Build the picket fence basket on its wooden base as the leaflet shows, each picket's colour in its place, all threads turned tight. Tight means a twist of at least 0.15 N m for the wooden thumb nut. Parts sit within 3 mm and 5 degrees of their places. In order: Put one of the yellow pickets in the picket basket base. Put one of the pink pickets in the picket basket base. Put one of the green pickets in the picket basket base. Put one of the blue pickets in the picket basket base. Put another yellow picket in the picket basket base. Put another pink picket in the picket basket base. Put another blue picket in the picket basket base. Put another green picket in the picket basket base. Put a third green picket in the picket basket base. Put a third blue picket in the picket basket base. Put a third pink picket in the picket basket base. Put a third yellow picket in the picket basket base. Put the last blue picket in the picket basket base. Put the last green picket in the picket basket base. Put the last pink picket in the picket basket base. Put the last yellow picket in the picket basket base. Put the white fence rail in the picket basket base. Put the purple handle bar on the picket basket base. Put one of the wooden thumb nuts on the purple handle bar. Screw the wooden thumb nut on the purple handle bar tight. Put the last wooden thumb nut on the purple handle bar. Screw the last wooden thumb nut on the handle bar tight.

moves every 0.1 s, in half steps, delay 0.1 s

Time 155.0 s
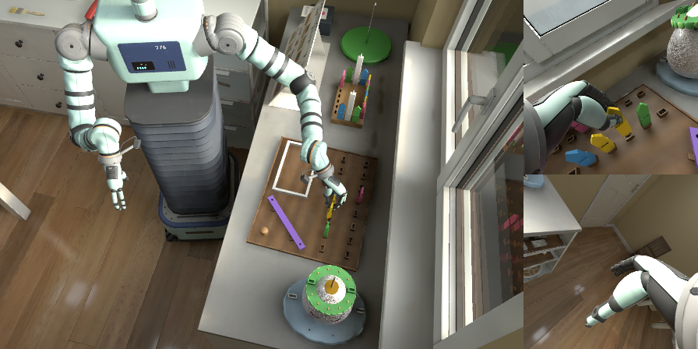C558 R392788418500600500503500400081t513490603i518589604m503590605e346791477 L554812417487593465407501536002t513470604i517454605m503456606e534774516

L469420527502536500500
L458442542502538500500
L450466554502538502500
L452488561502538502500
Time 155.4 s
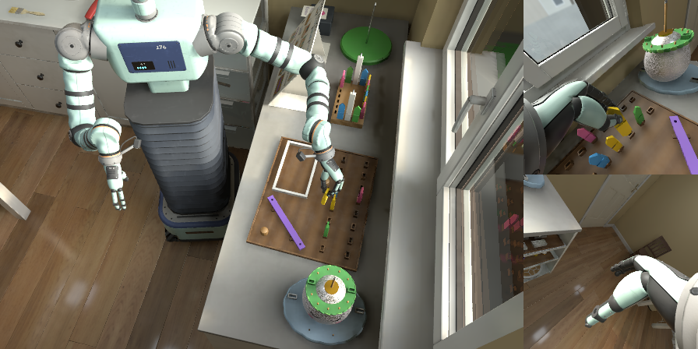C558 R392788418500600500503500400081t513490603i518589604m503590605e346790478 L549798422480593469417501556002t513470604i517454605m503456606e541763525

L458502564502538502500
L464510563502538500500
L469514564502538500500
L473516563502538502500
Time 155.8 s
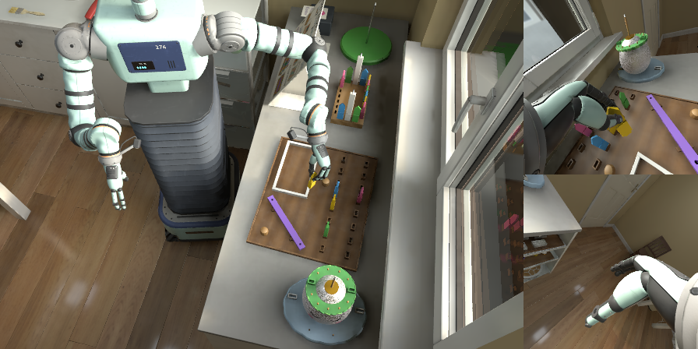C558 R392788418500600500503500400081t513490603i518589604m503590605e346790477 L538797437472594479440500580002t513470604i517454605m503456606e542758539

L476518562502538502500e492486551
L478518562502538502500t500489496m501506497e490490549
L481518563502538502500
L485518563502538500500
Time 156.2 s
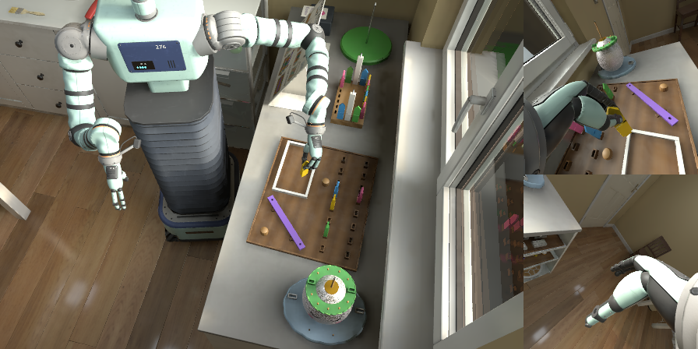C558 R392788418500600500503500400081t513490603i518589604m503590605e346790477 L533801451467594489465499594002t513470604i517454605m503456606e541755551

L489516562502538500500
L489514562502538502500
L491516563504538501500
L495516562504536501500
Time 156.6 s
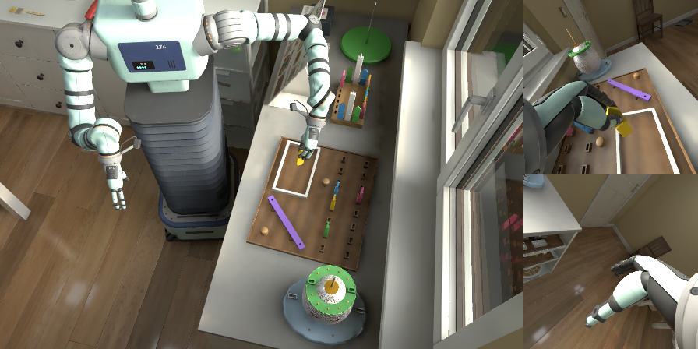C558 R392788418500600500503500400081t513490603i518589604m503590605e346790477 L530805464466594500493498600002t513470604i517454605m504456606e538753560

L495514562502536502500
L497514562502538502500
L499512562502538502500
L501512563502538502500
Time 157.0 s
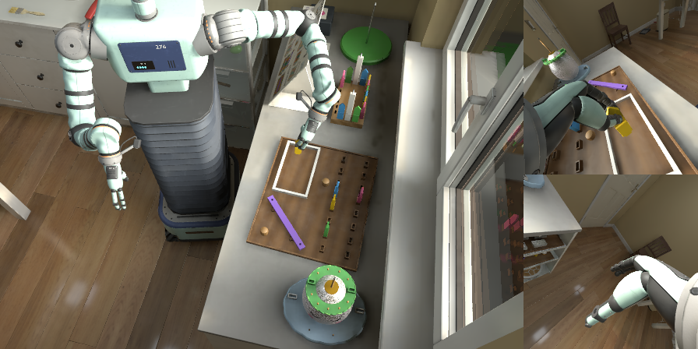C558 R392788418500600500503500400081t513490603i518589604m503590605e346790477 L529809478467594511521496598002t513470604i517454605m504456606e536753565

L504512565502538502500
L505510564502538502500
L507510564502538502500
L509510563503538503500
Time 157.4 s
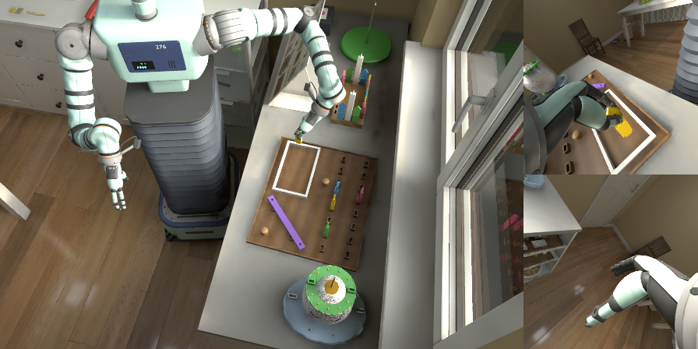C558 R392788418500600500503500400081t513490603i518589604m503590605e346790477 L530812492471593521548496587002t513470604i517454605m504456606e534752568

L511508563502538502500
L516506564502538502500
L518506566502536502500
L518506566502536502500
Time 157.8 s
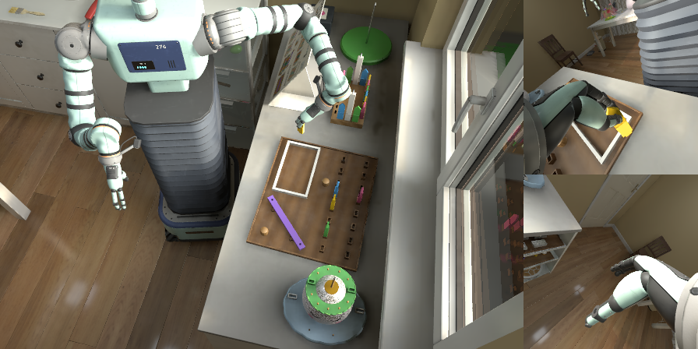C558 R392788418500600500503500400081t513490603i518589604m503590605e346790477 L533814506476593529571496570002t513470604i517454605m504456606e534749570

L520504567502538502500e500496502
L524504566500538502500e500496502
L526504566500538502500
L531502567500538502500
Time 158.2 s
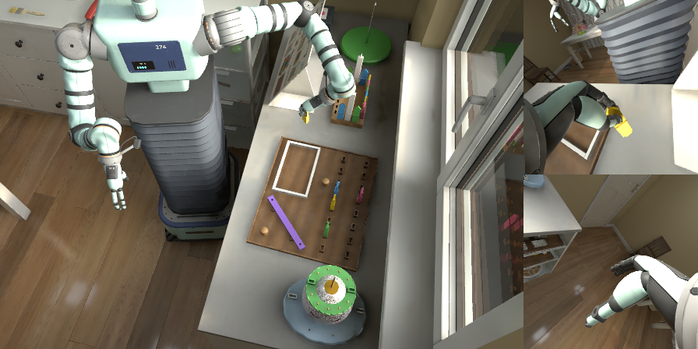C558 R392788418500600500503500400081t513490603i518589604m503590605e346790477 L538816519483592534586497551002t513470604i517454605m504456606e534747571

L535500568502538502500
L539500569502538500500
L542500571500538500500
L548498570500538500500
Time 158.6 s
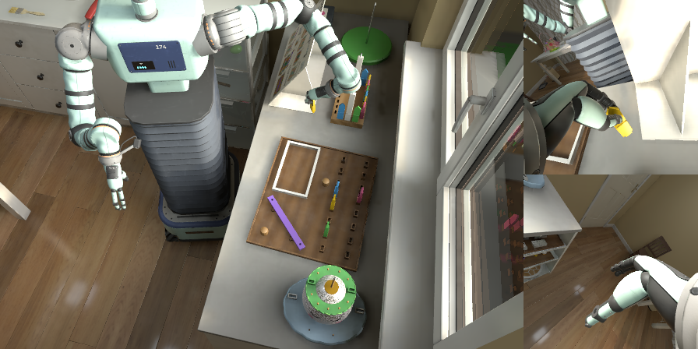C558 R392788418500600500503500400081t513490603i518589604m503590605e346790477 L545817533492592538597499524002t513470604i517454605m504456606e534744572

L554496570500538500500
L560494571500536500500
L561494567502534500500
L537496541502522500500
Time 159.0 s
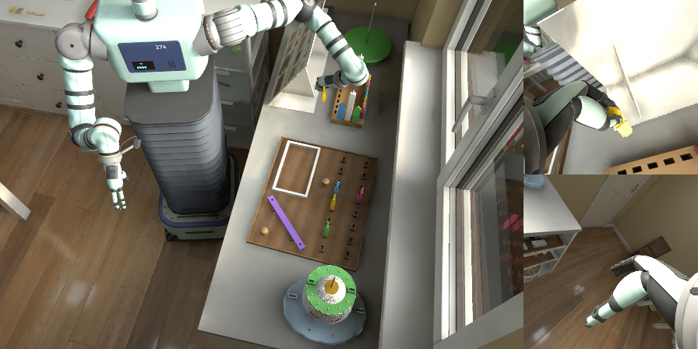C558 R392788418500600500503500400081t513490603i518589604m503590605e346790477 L559817550503593537600500492002t513470604i517454605m504456606e534743572

hold
L499496504
Lt499489496
L503496503502502500500
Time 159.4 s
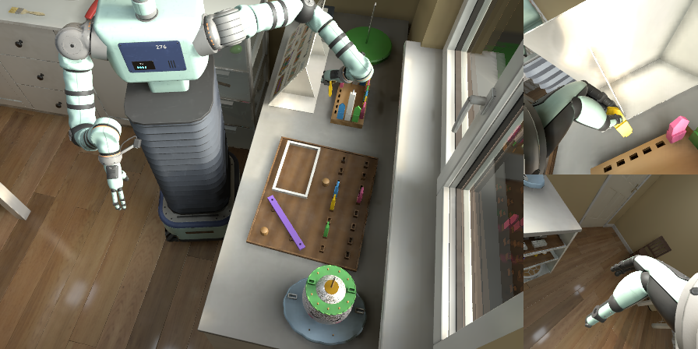C558 R392788418500600500503500400081t513490603i518589604m503590605e346790477 L564816555506593537599500483002t513470604i517454605m504456606e534744572

L525496519500510500500
L544496536500516500500
L549496537500512500500e499524488
L543496530500506498500e503524485
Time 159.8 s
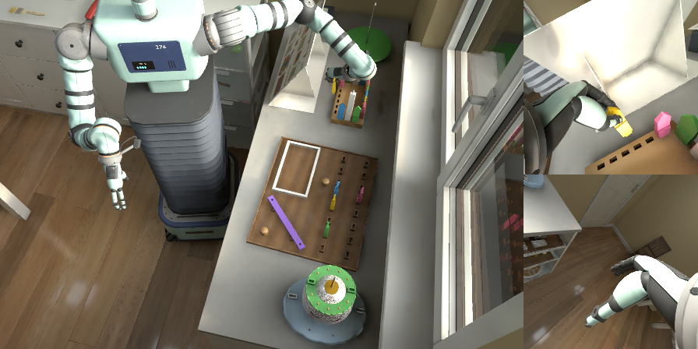C558 R392788418500600500503500400081t513490603i518589604m503590605e346790477 L570816559508593537597501477002t513470604i517454605m504456606e535745571

L531502522
L521506514
L509502506
hold
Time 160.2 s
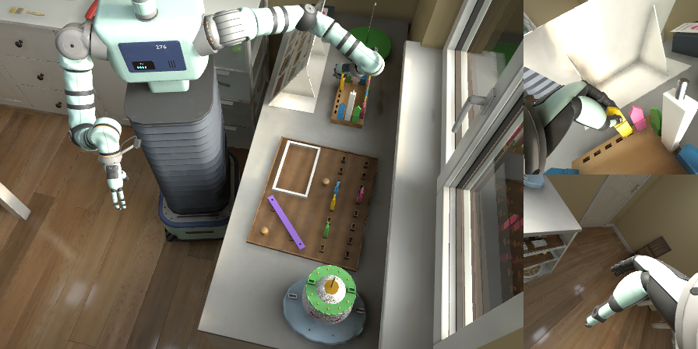C558 R392788418500600500503500400081t513490603i518589604m503590605e346791477 L578817564509593536597500474002t513470604i517454605m504456606e536749567

hold
L498498500500502500500
L498500502499506504500
L499502504498510509500
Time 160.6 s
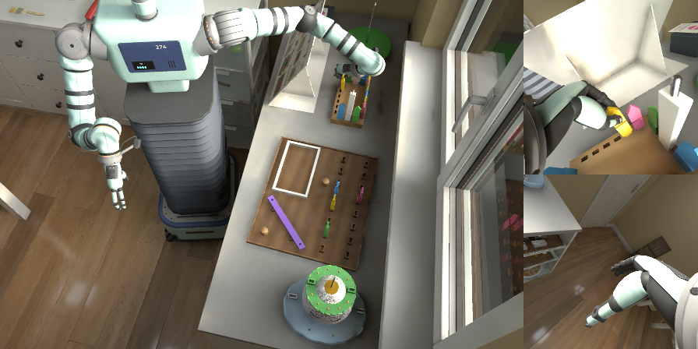C558 R391788418500600500503500400081t513490603i518589604m503590605e346790477 L578818564509593536596501473002t513470604i517454605m504456606e536750567

L499504504498512511500
L499504504498512511500
L499504504499508506500e506502489
L498506502
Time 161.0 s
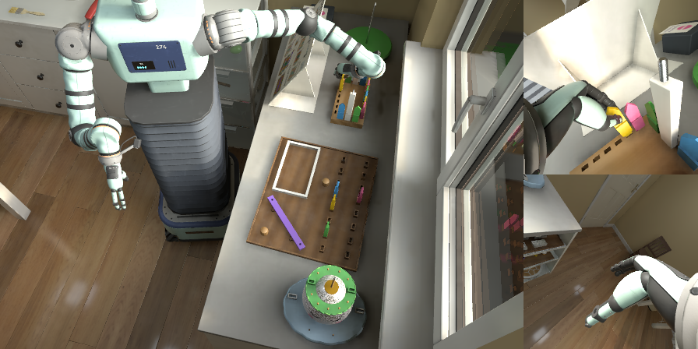C558 R392788418500600500503500400081t513490603i518589604m503590605e346790477 L578819565505594534593508465002t513470604i517454605m504456606e536752565

L498506500
L498508500
L498508500
L498508500
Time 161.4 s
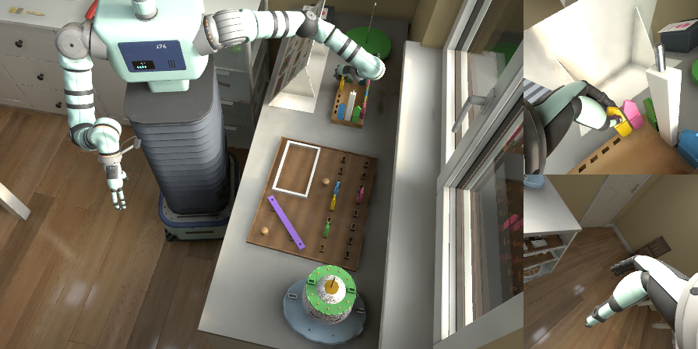C558 R392788418500600500503500400081t513490603i518589604m503590605e346790478 L578822565505594534593508464002t513470604i517454605m504456606e536753564

L498508500
L496506501
hold
L498498500
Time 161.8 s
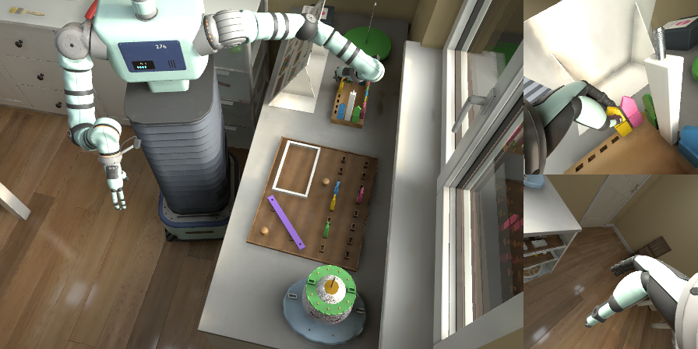C558 R392788418500600500503500400081t513490603i518589604m503590605e346790478 L578824565505594534593508464002t513470604i517454605m504456606e536755563

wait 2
Lt500493498i500504499m500504498
L498496500t500498500i500501500m500501500
Lt500501500i500499500m500499500
Lt500501500i500499500m500498500
Lt500502500i500498500
L498494502t500502500i500497500m500497500
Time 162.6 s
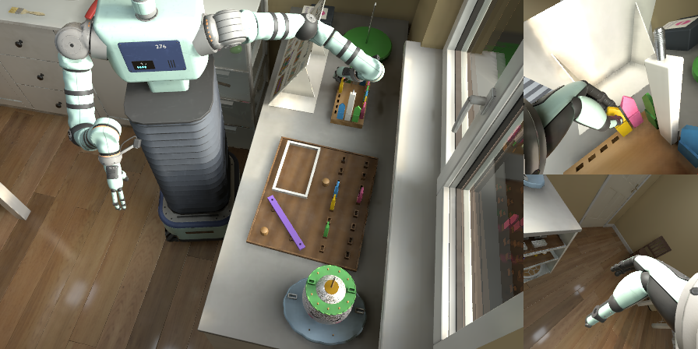C558 R392788418500600500503500400081t513490603i518589604m503590605e346790478 L578824565505594534593508464006t513472605i517453605m504454606e536755563

L498478500t500507500i500493500m500491500
L496462499t500509500i500490500m500488500
L490454492500492498500t500506500m500490499
L484456481500484498500
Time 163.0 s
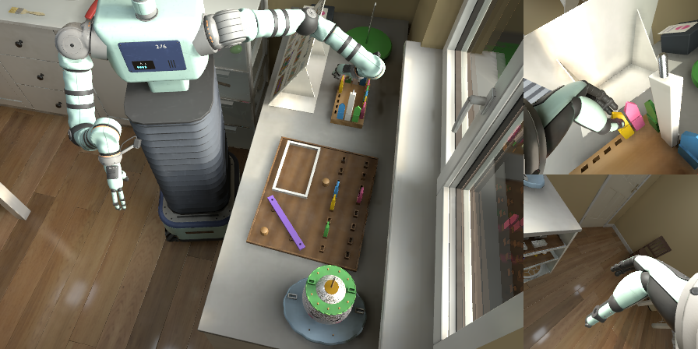C558 R392788418500600500503500400081t513490603i518589604m503590605e346790478 L578818565505594534593507465022t513479605i517445605m504444606e536751565

L476466462499474496500
L468478447499466494500
L467486442498464492500
L469490441500464490500
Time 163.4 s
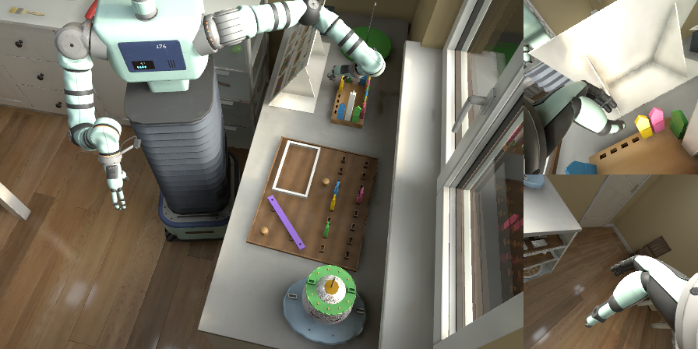C558 R392788418500600500503500400081t513490603i518589604m503590605e346790478 L572813555503594535599503485026t513480605i517442605m504441605e538742566

L471492443500464490500
L476494446498464490500
L479494447496464491500
L481494447498464490500
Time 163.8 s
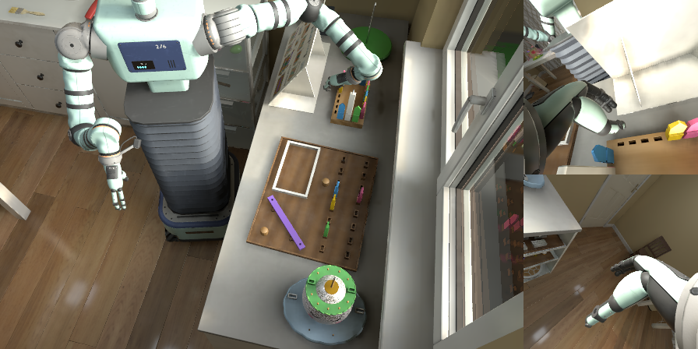C558 R392788418500600500503500400081t513490603i518589604m503590605e346790478 L567811543501594535599495512026t513480605i517442605m504441605e539739567

L483494448498464488500e495506507
L483494450496464489500e487522515
L485494450496464489500e490524510
L488492452496464489500e493512508
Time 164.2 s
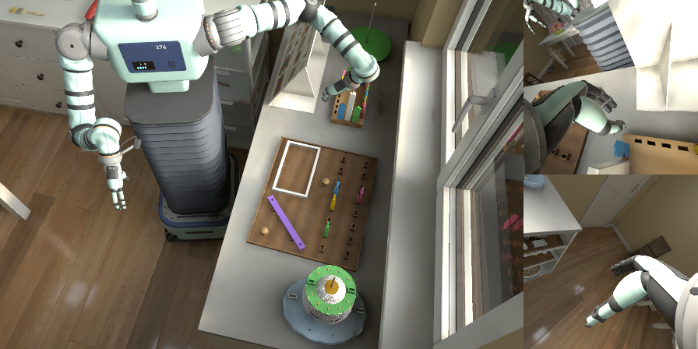C558 R392788418500600500503500400081t513490603i518589604m503590605e346791477 L563811531500594534591487538026t513480605i517442605m504441605e537740568

L487494456496464491500e493512508
L488494455496464491500e493510508
L490494455496464489500
L490492455496464489500
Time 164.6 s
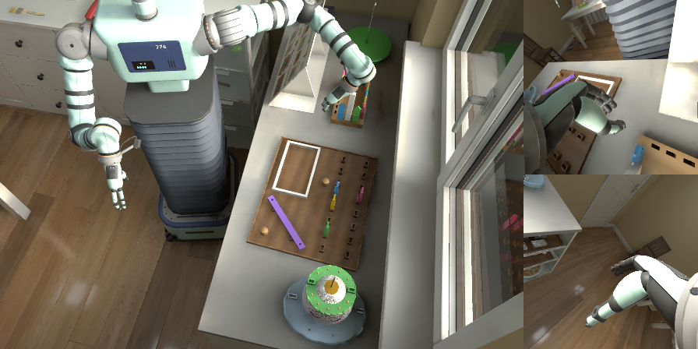C558 R392788418500600500503500400081t513490603i518589604m503590605e346790477 L561810520498595531576481562026t513480605i517442605m504441605e536743570

L490492455494466491500
L491494457494466491500
L493492459494464491500
L493492459494464491500
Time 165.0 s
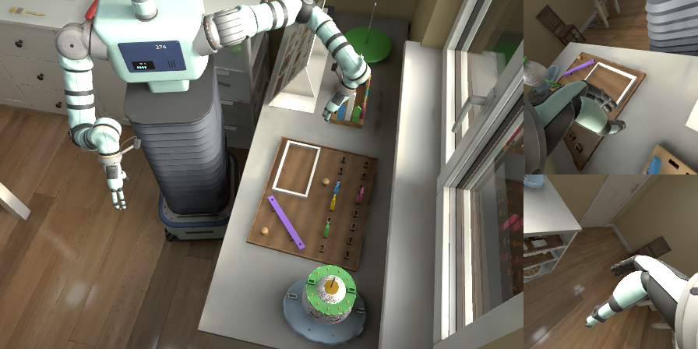C558 R392788418500600500503500400081t513490603i518589604m503590605e346790477 L559809510497596528555478581026t513480605i517442605m504441605e535744572

L493494459494464491500
L495494458494466493500
L495492458492466493500
L495492458492464493500
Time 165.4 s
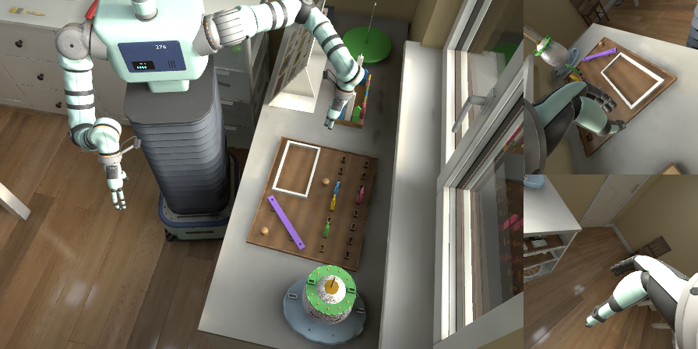C558 R392788418500600500503500400081t513490603i518589604m503590605e346790477 L558808500496597523530479593026t513480605i517442605m504441605e534745572

L496492460494464493500
L496492460494466493500
L497492458492464493500
L497492458492464493500
